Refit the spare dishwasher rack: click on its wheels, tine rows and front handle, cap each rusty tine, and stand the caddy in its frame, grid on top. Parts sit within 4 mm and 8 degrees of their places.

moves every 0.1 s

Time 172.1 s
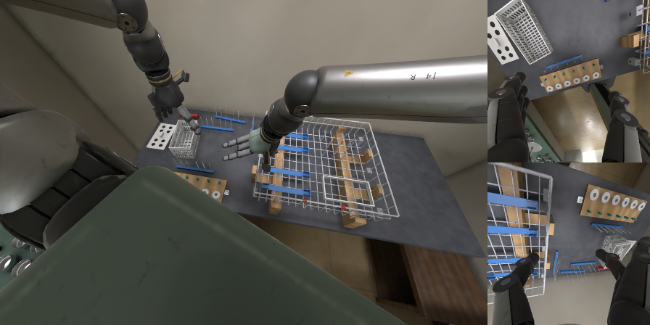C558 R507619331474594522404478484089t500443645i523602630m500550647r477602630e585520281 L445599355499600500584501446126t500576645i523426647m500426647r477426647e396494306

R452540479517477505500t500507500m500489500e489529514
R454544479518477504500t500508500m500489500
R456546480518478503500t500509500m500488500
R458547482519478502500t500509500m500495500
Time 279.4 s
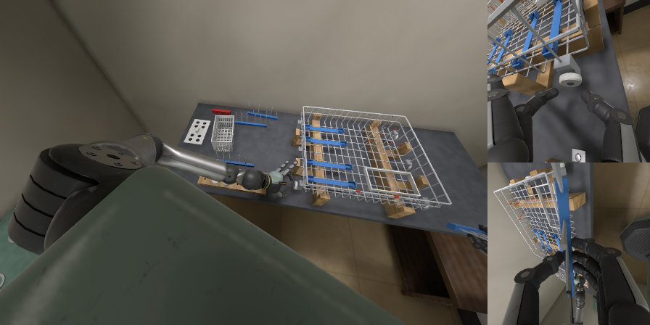C558 R651611266485576563476559423009t500485645i523512646m500512647r477512647e622550156 L550671329578559519483549415034t500528644i523399631m500477646r477399631e421604330

Lt500490501m500509501
Lt500489500m500510500
Lt500495500m500505500
Lt500495500m500504500
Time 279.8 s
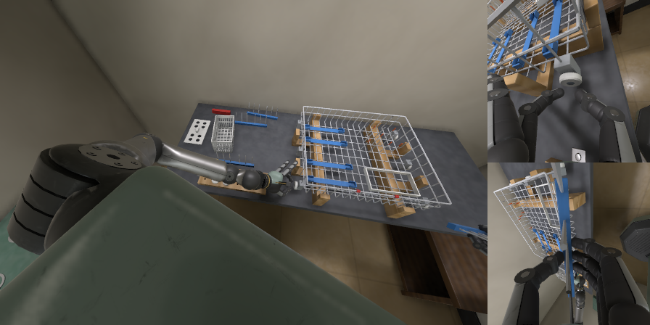C558 R651611265485576563476559423009t500485645i523512646m500512647r477512647e622550156 L550671329578559519483549415015t500518645i523401632m500485647r477401632e421604330

Lt500498499m500503499
Lt500495498i500499499m500508497r500499499
Lt500498500i500497497m500501500r500497497
L501500499t500498500m500502500
L503500499t500496499i500499499m500505498r500499499
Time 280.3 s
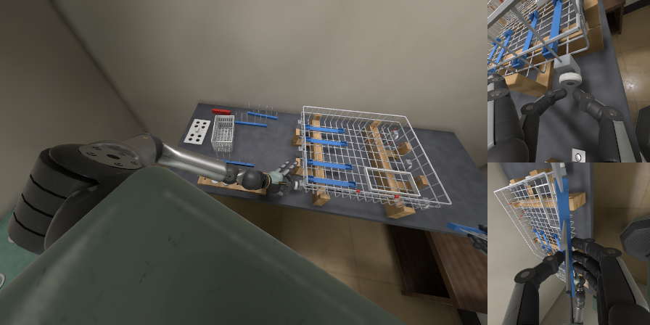C558 R651611265485576563476559423009t500485645i523512646m500512647r477512647e622550156 L551671328578559519483549415009t500515644i523402633m500489646r477402633e422604330

L505499499t500499501i500496496m500498501r500496496
L506499499t500500501i500496496r500496496
L506499498i500493494r500493494
L509498498t500502501m500497501
